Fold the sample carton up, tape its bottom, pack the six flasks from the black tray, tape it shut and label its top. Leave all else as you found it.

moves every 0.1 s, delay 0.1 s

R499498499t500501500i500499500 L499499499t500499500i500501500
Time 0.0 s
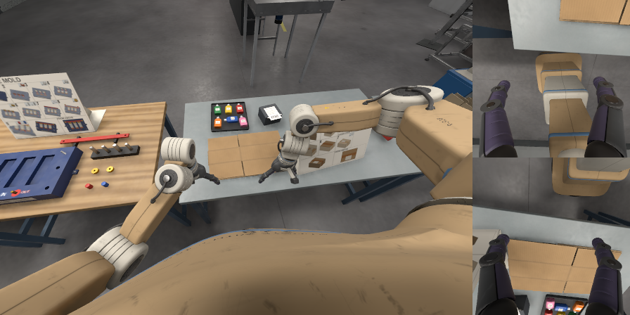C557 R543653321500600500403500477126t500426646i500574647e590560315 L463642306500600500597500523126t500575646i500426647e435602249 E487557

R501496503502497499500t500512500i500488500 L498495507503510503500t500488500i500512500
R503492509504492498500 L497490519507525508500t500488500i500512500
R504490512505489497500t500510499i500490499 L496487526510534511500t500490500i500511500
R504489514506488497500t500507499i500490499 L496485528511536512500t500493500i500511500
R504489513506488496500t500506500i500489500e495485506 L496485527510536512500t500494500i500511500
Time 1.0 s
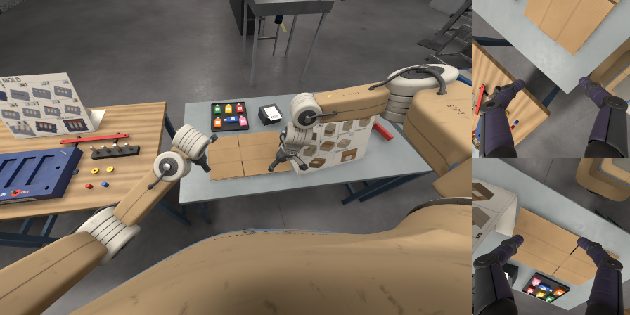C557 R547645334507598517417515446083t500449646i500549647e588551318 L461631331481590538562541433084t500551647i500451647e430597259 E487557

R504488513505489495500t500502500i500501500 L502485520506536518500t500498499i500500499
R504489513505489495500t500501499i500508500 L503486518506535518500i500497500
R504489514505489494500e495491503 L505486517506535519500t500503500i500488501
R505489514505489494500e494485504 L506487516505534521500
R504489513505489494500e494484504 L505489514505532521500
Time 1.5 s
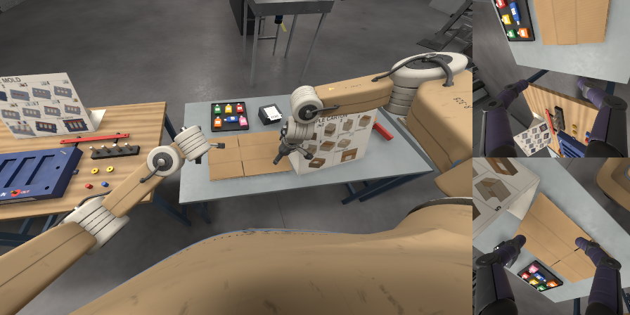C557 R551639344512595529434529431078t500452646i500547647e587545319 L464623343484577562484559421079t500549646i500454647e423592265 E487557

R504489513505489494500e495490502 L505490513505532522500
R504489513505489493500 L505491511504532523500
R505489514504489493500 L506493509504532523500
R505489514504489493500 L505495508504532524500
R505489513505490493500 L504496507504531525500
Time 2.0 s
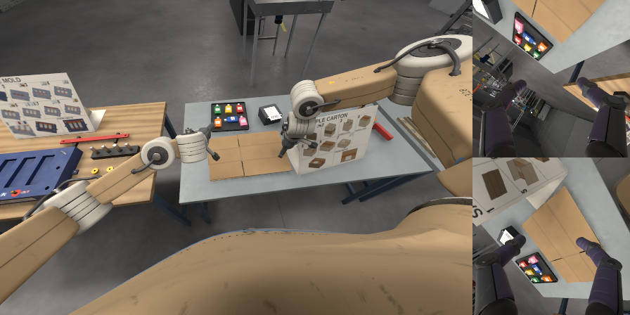C557 R553634352516591539453542422079t500452646i500548646e586541320 L468619350493566575421542455080t500549647i500453647e415583271 E487557

R504489513505490492500 L503497506504530526500
R504489513504490492500 L502500504504529525500
R504489513504490492500 L501502503504529526500
R504489514504490492500 L499503502504529527500
R505489513504490492500 L498504500503528527500
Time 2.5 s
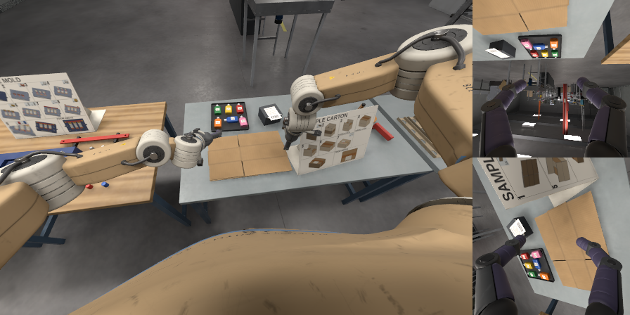C557 R556630360520585549474552419079t500452646i500548646e585538320 L469620353504560580400501504080t500549647i500453647e409570278 E487557

R505489513504490492500 L496506499503527527500
R505489514504491491500 L493508498503528529500
R504489514504491491500 L491510497503527529500
R504489513504491491500 L488511496503527529500e501475507
R504489513503491491500 L485512495503527529500e503474507
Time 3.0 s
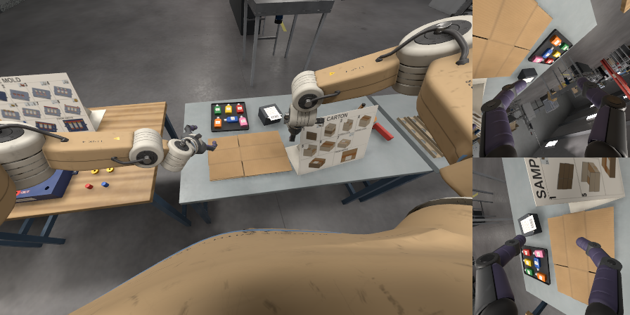C558 R559624368523578558497560420079t500452646i500548646e584536320 L466625353514560579428451549080t500549647i500452647e406555283 E487557

R505489513503491491500 L483512494502527529500e498486502
R505489513504491490500 L483513494502526530500e491499497
R503491510503493493500 L486510495502519522500e492505496
L493504496501509510500e495505497
R500498499501500499500
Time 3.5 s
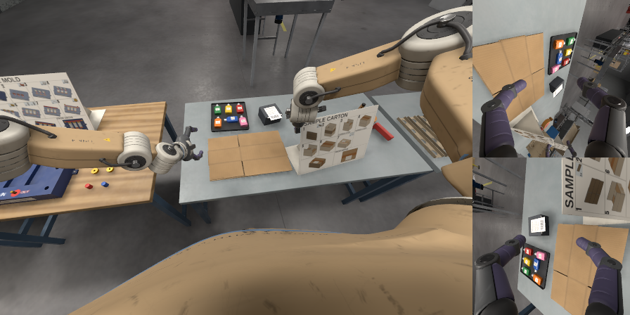C558 R562620376525572565518563424079t500452646i500548646e583533320 L459632351517564575483427566080t500549647i500453647e404549283 E487557

hold
R500498498500500500500 L500499499500500500500
hold
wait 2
L499498498
R499497497 L499497497
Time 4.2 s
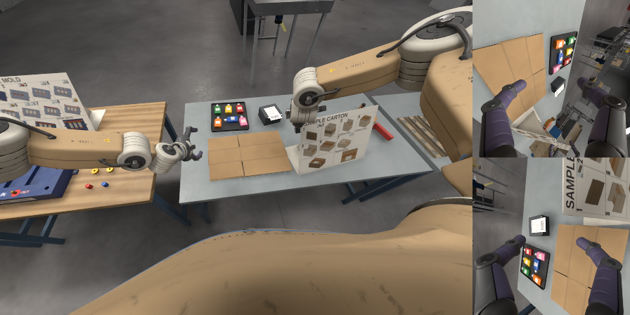C558 R562620375526571565518563424079t500452646i500548646e583533320 L459632351517564575484427567080t500549647i500453647e403549283 E487557

hold
hold
R499498498
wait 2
E513495
E534486
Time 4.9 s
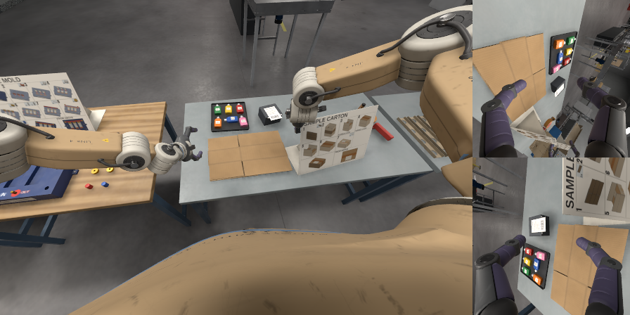C557 R562620375526571565518563424079t500452646i500548646e583533320 L459631350517564574484427567080t500549647i500453647e403549283 E487557

E552479
E552479
hold
hold
hold
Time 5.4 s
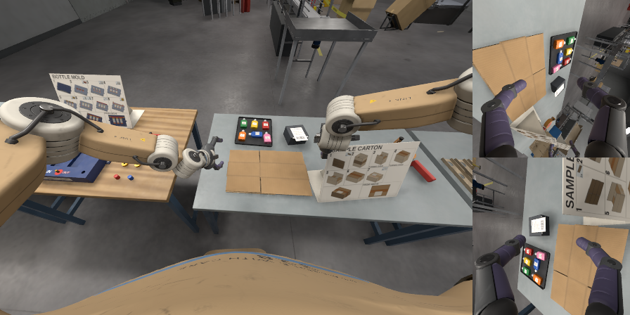C553 R590621358539571558502563422079t500452646i500548646e599535300 L485633355532564569498427568080t500549647i500453647e416551301 E499552

hold
hold
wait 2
B501501499
B507507495
B516516489
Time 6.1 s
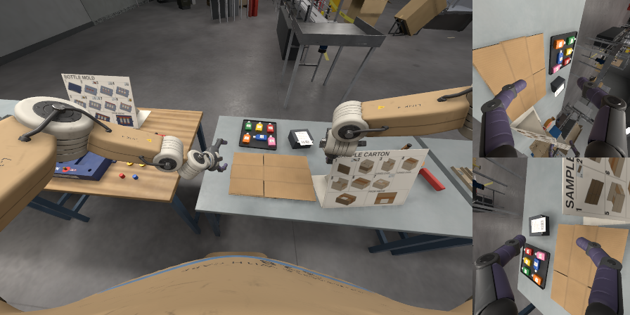C552 R592621356540571558500563422079t500452646i500548646e600535298 L487633355534564569500427568080t500549647i500453647e417551303 E500552

B524524483
B530529479
B532531478
B530530479
B525525482
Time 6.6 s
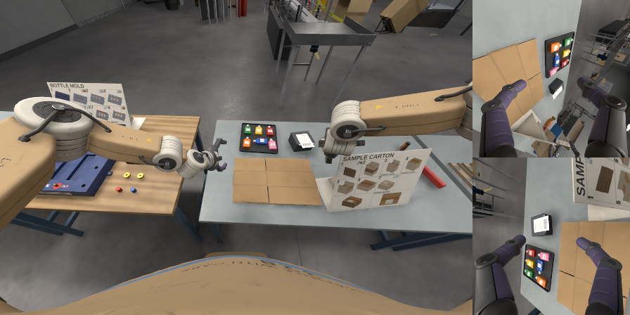C552 R592621356540571558500563422079t500452646i500548646e600535298 L487633355534564569500427569080t500549647i500453647e417551304 E500552

B518517487
hold
hold
hold
hold
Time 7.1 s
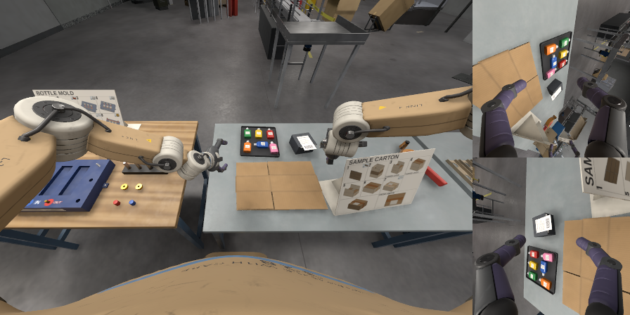C552 R593621355540571558500563422079t500452646i500548646e602535297 L487633354534564569500427569080t500549647i500453647e418551302 E500552

hold
hold
hold
hold
hold
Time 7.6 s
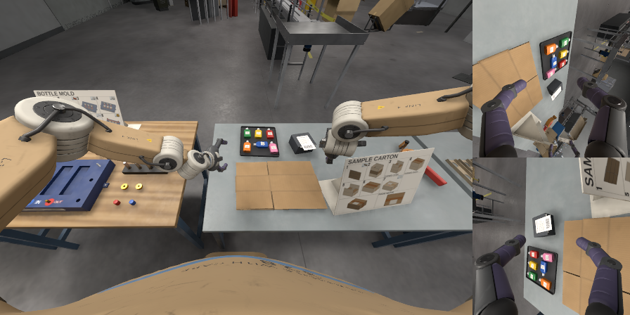C552 R592621356540571558500563422079t500452646i500548646e601535298 L487633355534564569500427569080t500549647i500453647e417551302 E500552

hold
hold
R499501499e501507500 L499502499e498507499
R499507499e504517498 L499507499e494519497
R499513498e506526498 L499514498e492528496
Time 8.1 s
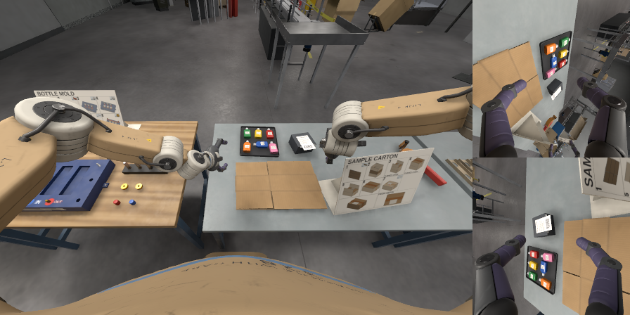C552 R592621356540571558500563422079t500452646i500548646e601535298 L487633355534564569500427569080t500549647i500453647e417552302 E500552

R499519498e505532498 L499519499e493533496
R499524499e504535498 L499524499e494536495
R499524499e503533498 L499524499e496534496
R500521498e503529498 L499521499e497530497
R500521498e503528499 L500521498e497530497
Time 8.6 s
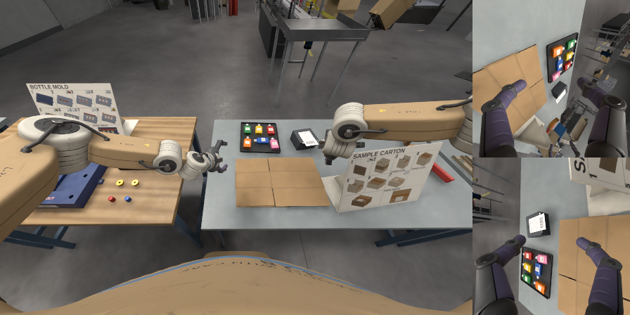C552 R592623356540571558500563422079t500452646i500548646e604541296 L487635355534565568500427569080t500549647i500453647e413559300 E500552

R499519498e502527499 L500520498e498528497
R499516499e501524499 L500517499e498524498
R499518498e501525499 L499518499e498525498
R499518498e501526499 L499518499e498526498
R499518498e501525499 L499518499e498526498
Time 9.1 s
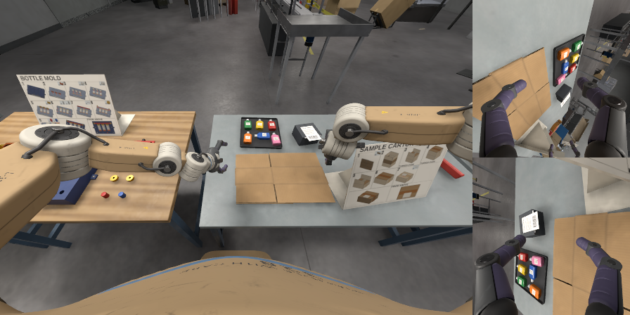C552 R592623356540571558500563422079t500452646i500548646e606546295 L487635355534564569500427569080t500549647i500453647e411564298 E500552

R499518499e501525499 L499518499e498526498
R499519499e501527499 L499519498e498527498
R499519499e502528499 L500519499e498529497
R499517498e502528499 L500518499e498529497
R499511498e502524499 L499512499e496525498
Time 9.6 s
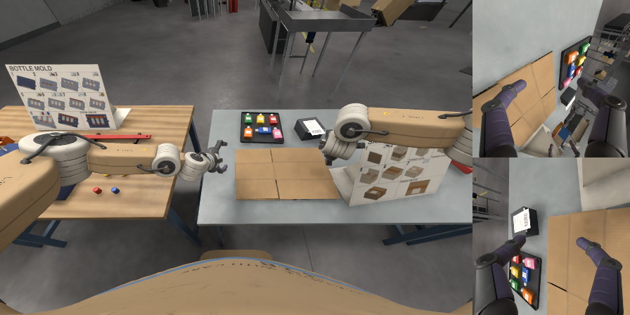C552 R592623355540571558500563422079t500452646i500548646e607547294 L487635355534565568500427569080t500549647i500453647e410565296 E500552

R499504499e501517499 Le497517497
L499500499
hold
hold
hold
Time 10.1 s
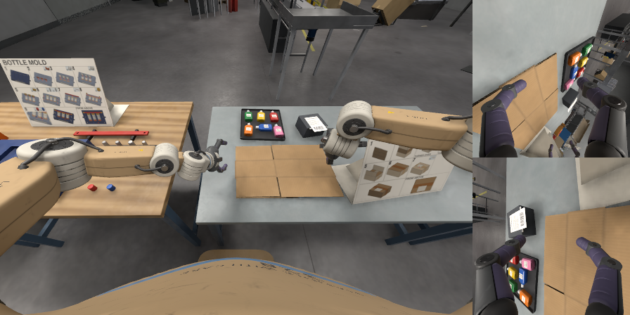C552 R592621355540571558500563422079t500452646i500548646e607549293 L487633354534564569500427569080t500549647i500453647e408567295 E500552

R505506519497502499500e488498507 L502499499501500500500
R511514538496503498500 L503498500502500500500
R521517542 L504498501502499500500
R531518534502499500500 L504498500502499500500
R540516528507497501500 L505497499
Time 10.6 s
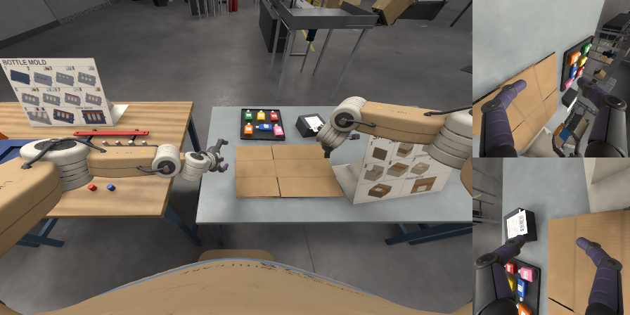C552 R599628369543573553499559420079t500452646i500548646e603551296 L489633355533563570499426567080t500549647i500453647e410568295 E500552

R541514522509496502500 L505497499502500500500
R527508511507497502500
R509500503
R500498499
R499498498501499500500
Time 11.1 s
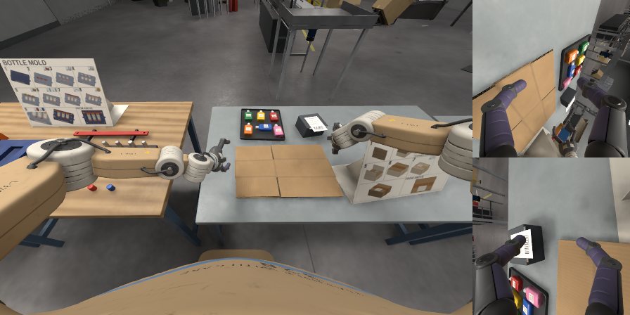C552 R612633378540569561500566425079t500452646i500548646e607553293 L490632355533562572499424565080t500549647i500453647e411568296 E500552

hold
hold
R505514500 L502515498
R510528501500499499500 L505531497500499500500
R509530501 L506533498
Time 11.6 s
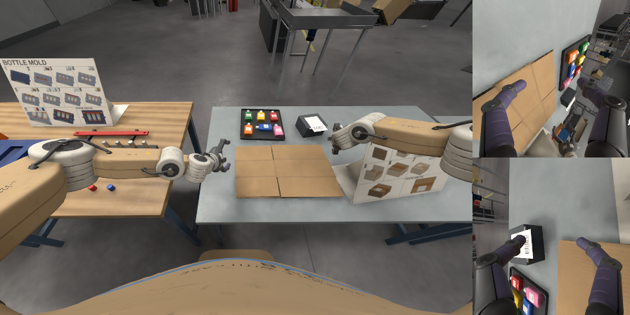C552 R614636378539568562501567426079t500452646i500548646e607555292 L491635355533562571500424565080t500549647i500452647e412569296 E500552

R505526500 L506526498
R500521499 L506520498
R496516498 L507515498
R492507498 L509507499
R489502497 L509502499
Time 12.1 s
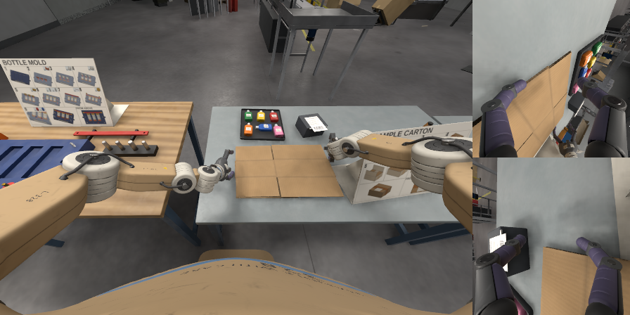C552 R616650379539568562502567426079t500452646i500548646e601565293 L494649355533562572499424565080t500549647i500452647e421576293 E500552

R484500493500501501500i500503500 L501500499500501499500t500500499i500497500
R478500487500503502500i500505500 L494499499500502498500i500496500
R473500482500504502500i500508500 L488499499500503498500i500494501
R471500479500505502500i500511499 L485499498501504498500
R475501477500505501500i500513499 L480499496501504499500i500494500
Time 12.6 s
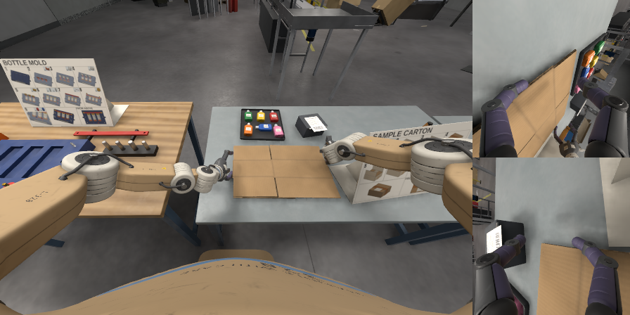C552 R609650374542568561500567426070t500452646i500539647e602564293 L492650355535562570501425566078t500549646i500455647e417576293 E500552

R478501475500505501500i500516499 L477500494500504499500i500493500
R479501474500505502500i500518499e498503500 L479500493500504499500
R480501474500504501500i500520499e497505499 L479500491500504500500i500492500
R480501473500504501500i500522499e497508498 L479500488500504500500
R481502473500504501500i500523499 L480500487501504500500i500492499
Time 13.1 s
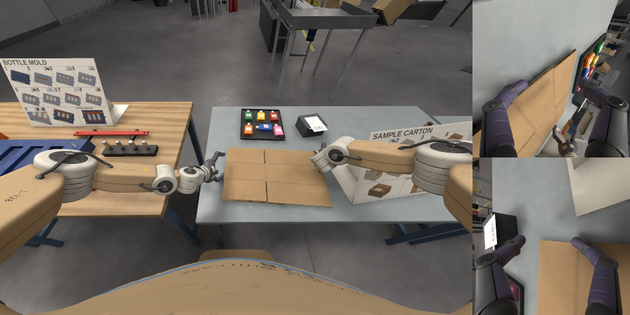C552 R599650362546568558494567426072t500452646i500540646e603566291 L481650351540562567506425565078t500549646i500454647e405573292 E500552

R484502476500503501500i500523498 L484500488501503500500i500491499
R488502480499503501500i500525498 L486500490500502500500
R500500486i500526498 L487500494
R509496492i500527498 L488500498i500491499
R511484494501499500500i500527497 L490495500
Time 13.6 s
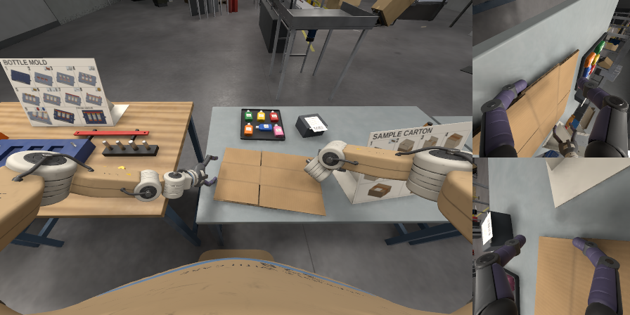C552 R595649353548568555490567426074t500452646i500543646e603568290 L475649347543561566508424565079t500549646i500453647e400571290 E500552

R507474494502497502500 L492490500501501501500
R503474488504492507500i500507498 L495486500i500493500
R502480479506487512500i500490501 L496486499i500502500
R501486473506484514500i500483502 L498486498i500506501e497489503
R500488471506482516500i500485502e548477447 L497484498
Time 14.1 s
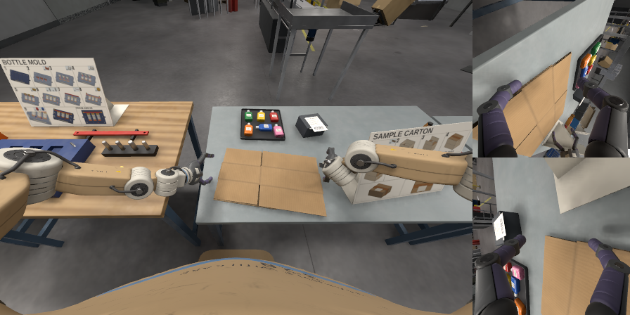C552 R597639346531570565492570429092t500452646i500561645e624556277 L471644347544561566509424564086t500549646i500446646e395566289 E500552

R501487473507482517500i500491501 L496482498501501499500i500504500
R502486475509482516500i500495501 L495481497502501498500
R501485472511478519500 L492476497503502498500
R502484469511477520500 L491474496503502498500
R502487478508484514500 L494482496502502498500
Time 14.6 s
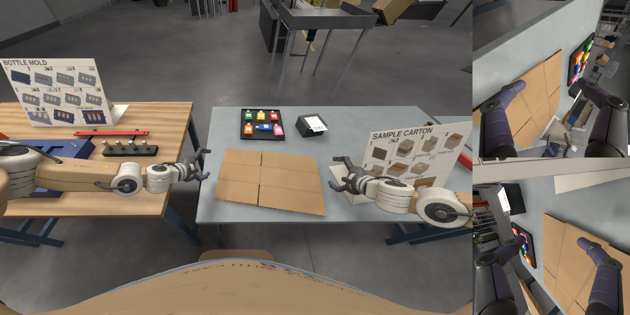C552 R596634334490565576492575435080t500452646i500548647e638551254 L469635346546559567509422562080t500549646i500452646e389562288 E500552

R500494491 L497494498
hold
R500499500501499500500 L499499500
hold
hold
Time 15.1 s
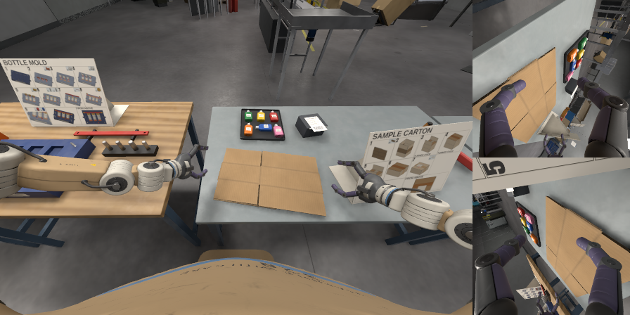C552 R597631328472557577492579439079t500452646i500548647e641548245 L467631346548557567508421561080t500549646i500452646e386560287 E500552

R504511504502503498500 L507511510503499501500
R508522510504506497500 L514523519505498502500
R506524509504505497500 L514527516504498502500
R501519504502503498500e492520512 L510526506
R497516500e493517508 L508526500
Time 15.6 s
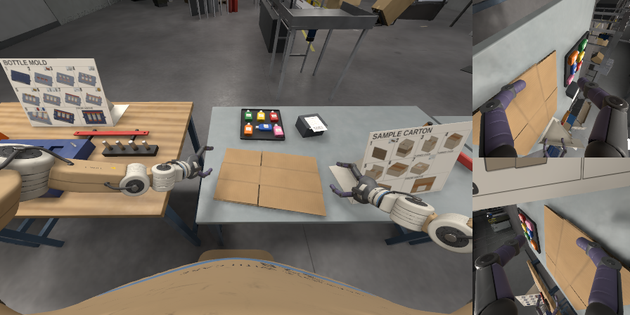C552 R599639332478554581491582443079t500452646i500548647e637556252 L472640352545555570509419557080t500549646i500452646e396569289 E500552

R495516499 L508524497501500500500
R495516500 L509514497
R494515500 L510504497
R490507500 L506499498
R486501501
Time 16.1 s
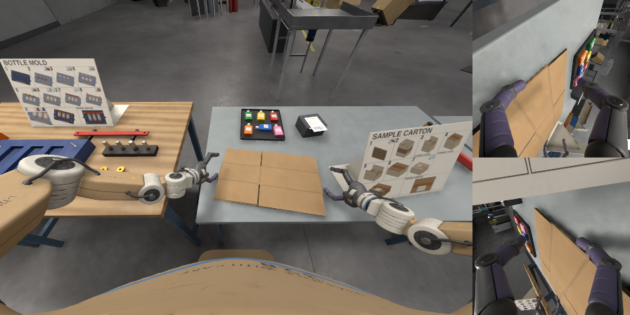C552 R597648332479554581491582443079t500452646i500548647e634562256 L477648352545554571509418557080t500549646i500452646e402574289 E500552

R485497501
R485493501 Li500500501
R487488501i500501500 Li500499501
R491484501501500502500
R491482501
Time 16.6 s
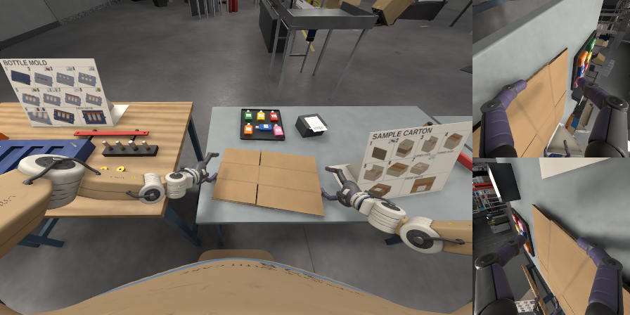C552 R593647333481555581493582443081t500452646i500549646e634563257 L476649352544555571511418556079t500549646i500453646e402574289 E500552

R491481501
R491479501 Li500497500
R491477501
R490475501i500498500
R489473501 Li500496500
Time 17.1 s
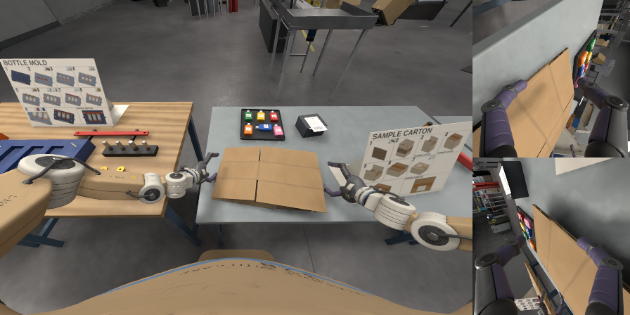C552 R592637333480555581493582443081t500452646i500549646e637558254 L476649352544555571511418556079t500549646i500453646e402574290 E500552

R487471501i500499501 Li500496501
R484469502
R481469502
R479469502 Li500496500
R476469503i500502500
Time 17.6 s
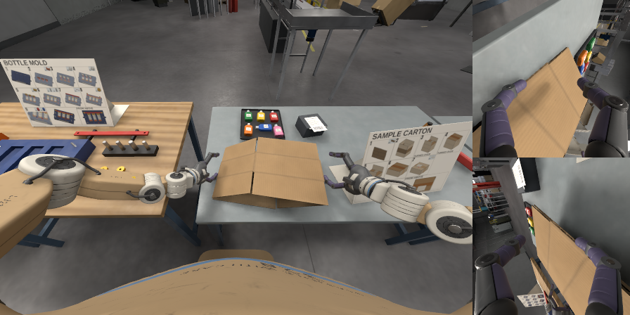C552 R585621334480554582492582443077t500452646i500546647e639551251 L476649352544555571511418556080t500549646i500453647e402574290 E500552

R474470504i500503500 Lt500494500i500503500
R473474503 Lt500488501i500511500
R473479503i500504500e494497520 Li500511500
R473481503 Lt500497500i500507499
R472483503i500504500 Lt500490498i500521496
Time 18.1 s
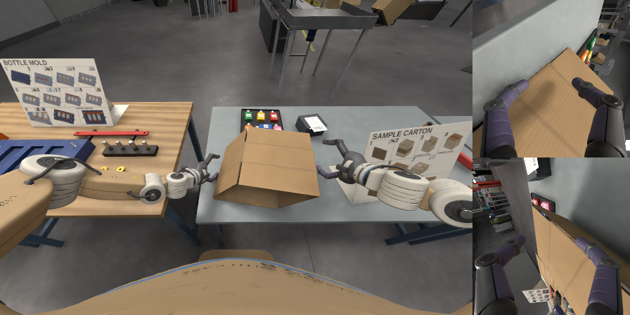C552 R574609336480554582491582443078t500452646i500546647e638549255 L477649352545555571510418557064t500539646i500458647e402574290 E500552

R471486503i500504500 Lt500479495i500536490
R470488503 Lt500476493i500538487
R470490504 Lt500508502i500488503
R469493504i500501500 Li500470508
R469496504 Li500463509
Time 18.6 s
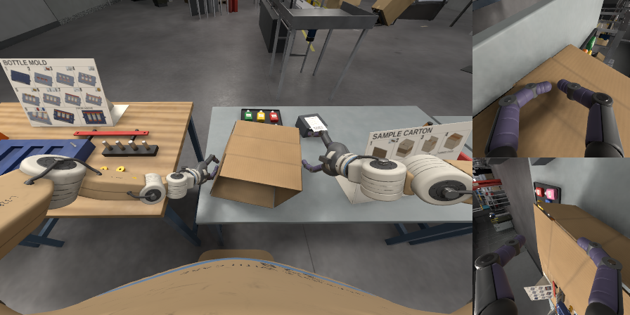C552 R558602339479554582491582444081t500452646i500549647e629548273 L477648352545554571510418556025t500526644i500485642e402574289 E500552

R471498504i500501500e470489538 Li500472503
R482498502e479490526 Li500481501
hold
Lt500492498i500511498
Ri500499500 Lt500480495i500533493
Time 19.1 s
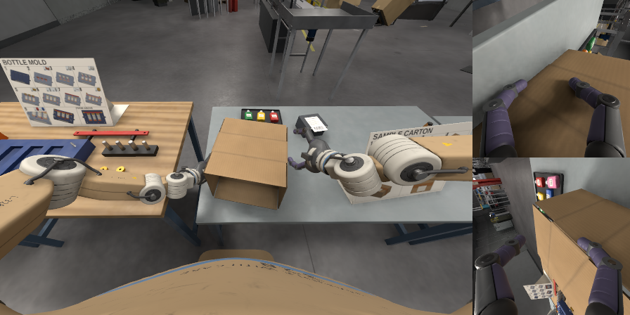C552 R549602340479554582491582444081t500452646i500550647e622545283 L477648351545554571509418557066t500536646i500453648e403574289 E500552

R499499499 Lt500470489i500549484
R497502498500500501500 Lt500507502i500500501
R500510497500499504500i500499500e511525481 Lt500523505i500481505
R505515498500500506500i500499500e517536472 Lt500529506
R509520500502500505500 Lt500518501
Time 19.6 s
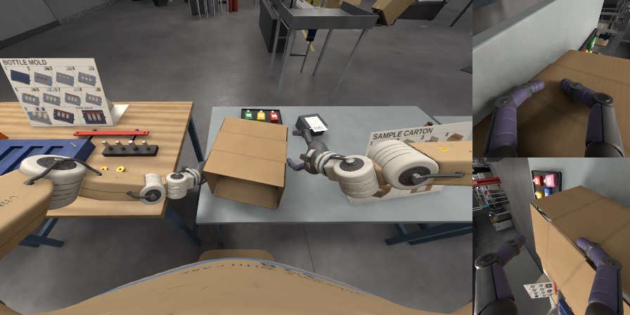C552 R548605339478554581489581443080t500452646i500548647e624549280 L478649351545554571509418557037t500529645i500475645e403574289 E500552

R507531500 Lt500510500
R505540500502500501500 Lt500502500i500496501
R502542499i500501500 Lt500493500i500496501
R501542499 Lt500491500i500496501
R500541499501500498500e484523503
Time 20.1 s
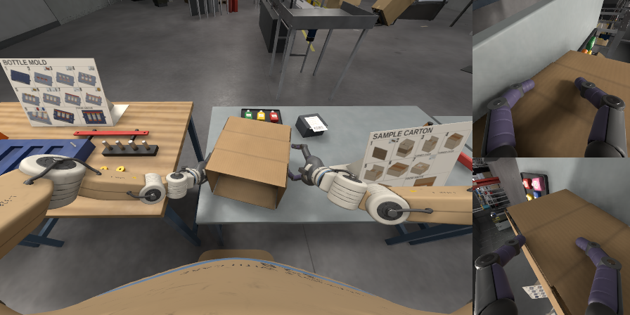C552 R551622340475552581486581443078t500452646i500547647e624566273 L477648351545554571509418557061t500543646i500465647e402574289 E500552

R499540498i500502500e482521504 Lt500496500i500497500
R498540498500500498500e482521503 Li500497500
R497531499500500498500i500501500 L500499499
R494514499500500497500 L501499499
R492502499499500497500 L502499499
